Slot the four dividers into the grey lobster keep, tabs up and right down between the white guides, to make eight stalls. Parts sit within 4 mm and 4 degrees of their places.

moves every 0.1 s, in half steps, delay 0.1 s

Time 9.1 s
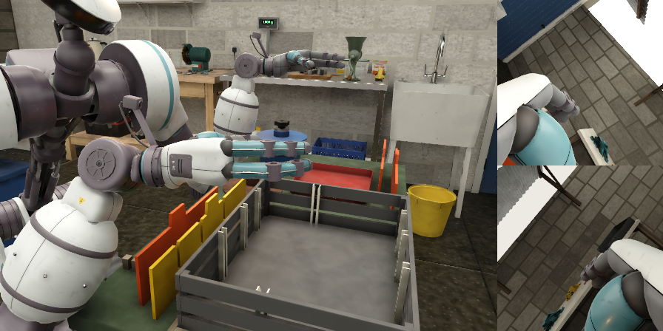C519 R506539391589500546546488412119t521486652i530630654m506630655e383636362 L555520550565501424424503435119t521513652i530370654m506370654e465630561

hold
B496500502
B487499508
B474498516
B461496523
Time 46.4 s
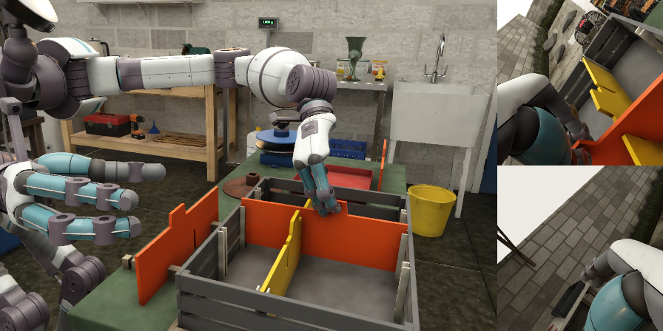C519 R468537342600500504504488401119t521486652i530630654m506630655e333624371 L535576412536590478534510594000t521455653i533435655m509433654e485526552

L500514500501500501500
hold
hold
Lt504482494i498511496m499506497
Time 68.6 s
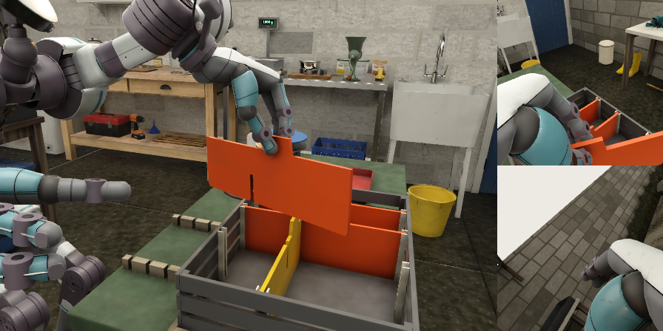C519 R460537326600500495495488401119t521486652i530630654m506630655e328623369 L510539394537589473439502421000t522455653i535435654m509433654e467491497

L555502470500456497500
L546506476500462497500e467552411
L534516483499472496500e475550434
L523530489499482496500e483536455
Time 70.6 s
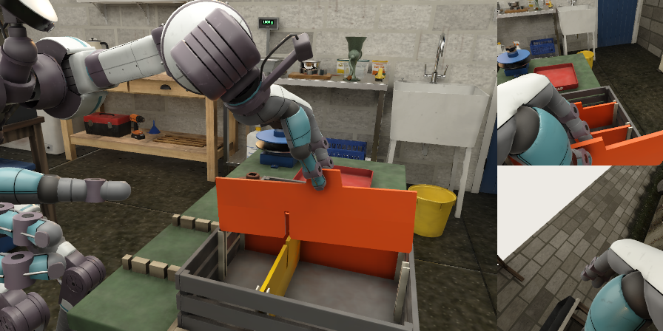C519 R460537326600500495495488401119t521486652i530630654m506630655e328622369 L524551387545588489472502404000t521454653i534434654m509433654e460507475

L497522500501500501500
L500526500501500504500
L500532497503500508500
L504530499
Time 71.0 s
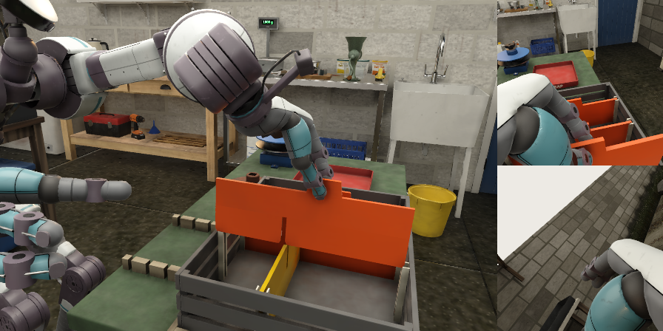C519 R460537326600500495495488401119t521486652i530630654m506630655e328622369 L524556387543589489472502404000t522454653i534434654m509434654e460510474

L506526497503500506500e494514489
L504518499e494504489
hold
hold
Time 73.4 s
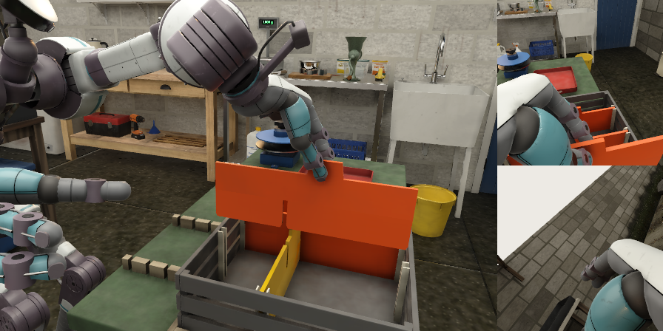C519 R460537326600500495495488401119t521486652i530630654m506630655e328622369 L524547387548587488471502404000t522455653i533434654m509433654e460504476

L496508501499500493500e511520508
L497508500497500494500e510516507
Le506510503
Re497498497
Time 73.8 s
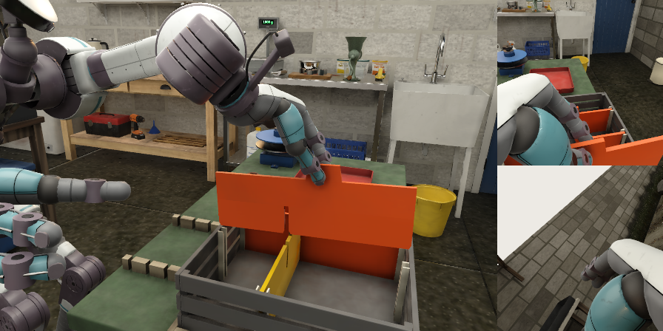C519 R460537326600500495495488401119t521486652i530630654m506630655e328623369 L523549387554583486471503404000t522455653i533434654m509433654e462507478

hold
hold
L499502501501500499500
hold
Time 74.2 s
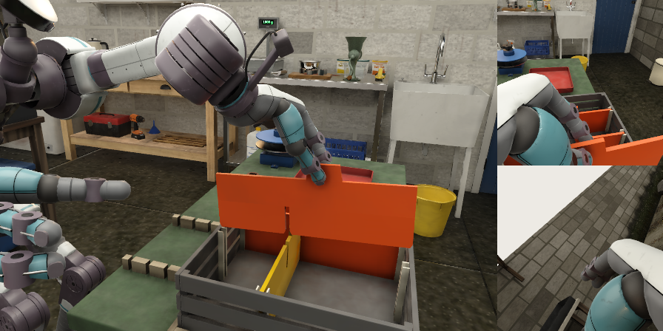C519 R460537326600500495495488401119t521486652i530630654m506630655e327622369 L523548388554583486471503404000t522455653i533434654m509433654e462507478

L500498500500500497500
Lt502477492i497511496m499509496
L500502500
L500510500
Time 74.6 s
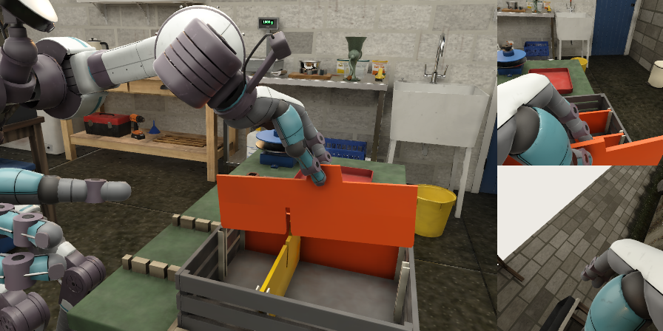C519 R460537326600500495495488401119t521486652i530630654m506630655e327622368 L524548388556582486471503404000t522455653i533434654m509433654e462507478

L500516500
L500520500
L499522501
L497522500500500503500
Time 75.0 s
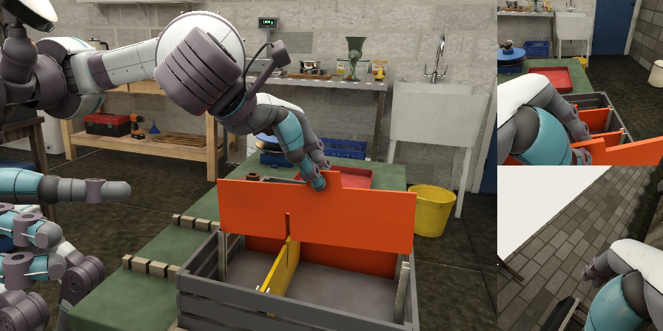C519 R460537326600500495495488401119t521486652i530630654m506630655e327622368 L524552387555582486471503404000t521454653i533434655m509433655e463509479

L500524500503500506500
L504526499501500507500
L506528497501500507500
L506526497501500507500
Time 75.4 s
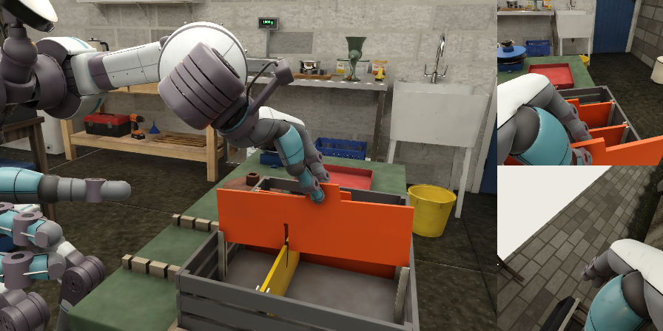C519 R460537326600500495495488401119t521486652i530630654m506630655e327622368 L524557387553584487471503404000t522454653i533434655m509433655e463512478

L503516500
L500504500501502501500
hold
L499498501500500500500
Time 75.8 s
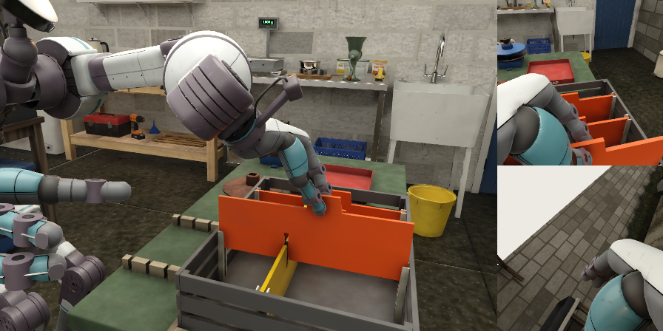C519 R460537326600500495495488401119t521486652i530630654m506630655e327622368 L525561387550586488471503404000t522454653i533434655m509433655e463514477

L499502499
L499516499501500501500
L499532499504500501500
L499548499
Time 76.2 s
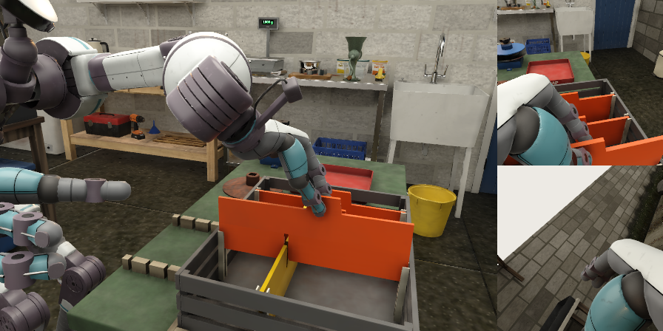C519 R460537326600500495495488401119t521486652i530630654m506630655e327622368 L525563387550586488471504404000t522454653i533434655m509433655e463516476

L499556499t501478491m499510495e506548497
L500556500e506544500
L500552500500500503500e503538500
L499536499e500522497
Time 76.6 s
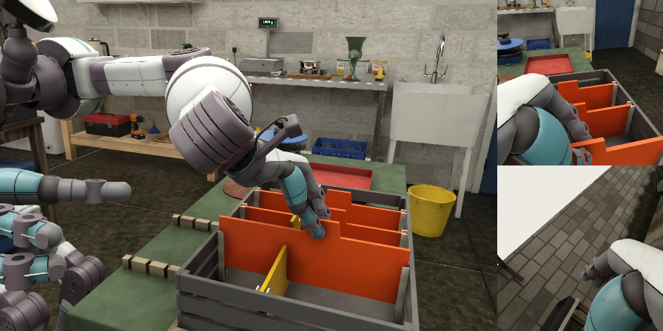C519 R460537326600500495495488401119t521486652i530630654m506630655e327622368 L525573387550586489471505404000t521454653i533434655m509433655e463523476

L500526500
hold
L500504500
L500502500
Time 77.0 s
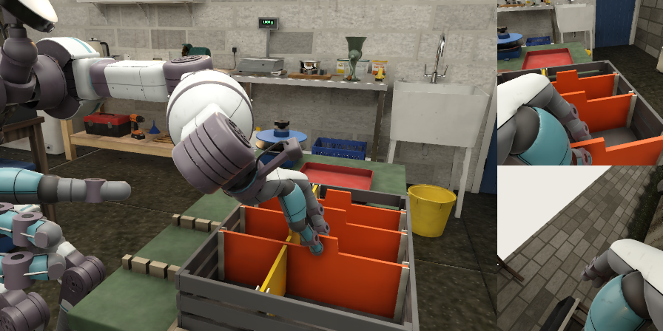C519 R460537326600500495495488401119t521486652i530630654m506630655e327622368 L525579387549587489471505404000t521454653i533434655m509433654e463527475

hold
Lt501483494i499509496m499507496
Lt500494498i500503499m500503499
L500500500t500501500i500499500m500499500
L500498500
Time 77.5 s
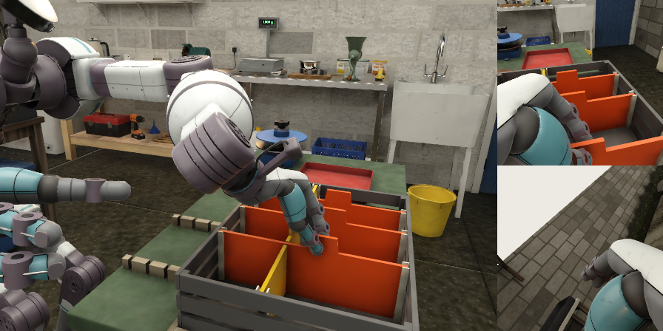C519 R460537326600500495495488401119t521486652i530630654m506630655e327622368 L525579387549587489471505404002t522456653i533433655m509432655e463527475

L500492500i499499500m500499500
L500474500t500500499i499499500m500499500
L501452501t500502500i499497500m500497500
L504424504t500507500i500490500m500492500
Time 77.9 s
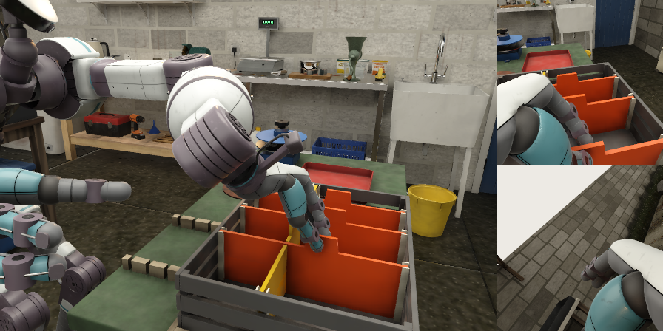C519 R460537326600500495495488401119t521486652i530630654m506630655e327622368 L525575387549587489471505404005t521457653i532432655m509431655e463526475

L513404510t500510501i501488500m500489500e497444506
L528404522t500511501i501488500m500488500e502440516
L544412535t500511500i501489500m500489500
L560426548t500511500i501490500m500490500
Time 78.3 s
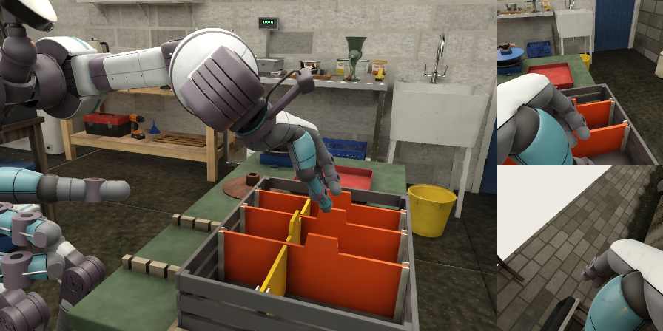C519 R460537326600500495495488401119t521486652i530630654m506630655e327622369 L530554391549587489471505404032t521469654i533417655m509416655e464513479

L565438553t500511500i501489500m500490500
L560452548t500510500i500491500m500491500
L550462541t500505500
L537472528t500501500m500497500e504480518
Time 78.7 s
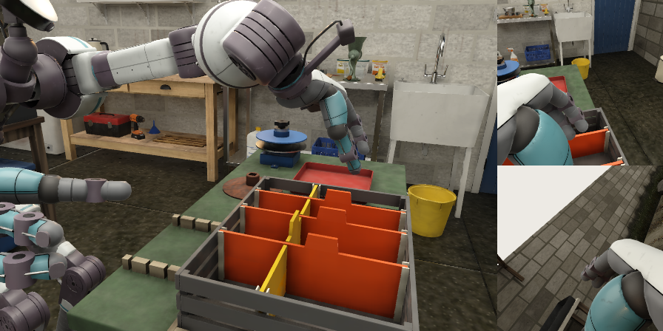C519 R460537326600500495495488401119t521486652i530630654m506630655e327622369 L542544400548587489471504404054t521480653i534406655m509406655e466509484

L526482520
L511492508
hold
hold
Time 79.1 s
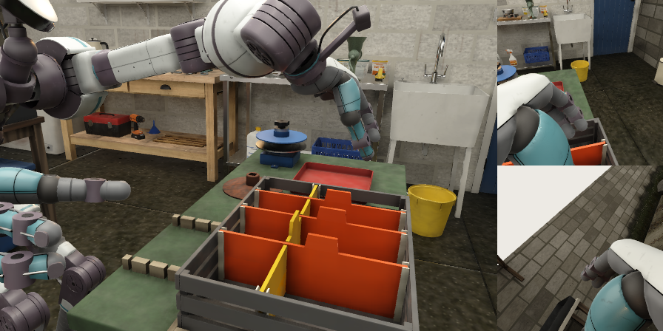C519 R460537326600500495495488401119t521486652i530630654m506630655e327622368 L546541404549587489471505404056t521480653i533404655m509404655e467506487

L500500500
hold
hold
hold
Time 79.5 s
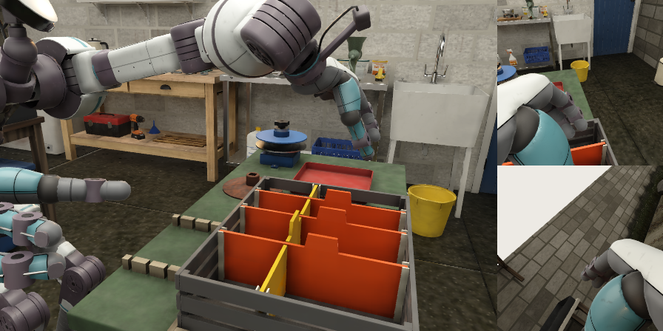C519 R460537326600500495495488401119t521486652i530630654m506630655e327622369 L546541404549587489471505404056t521480653i533404655m509404655e467506487

hold
hold
hold
hold
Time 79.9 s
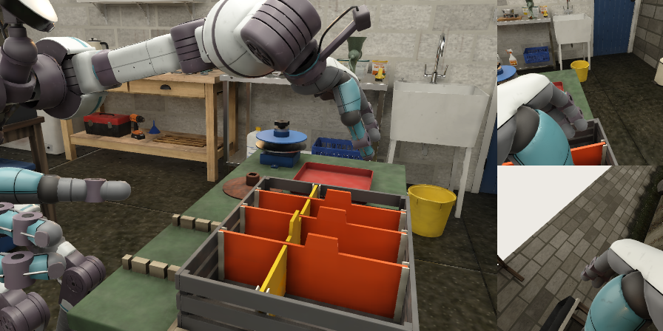C519 R460537326600500495495488401119t521486652i530630654m506630655e327622369 L546541404549587489471505404056t521480653i533404655m509404655e467506487

done
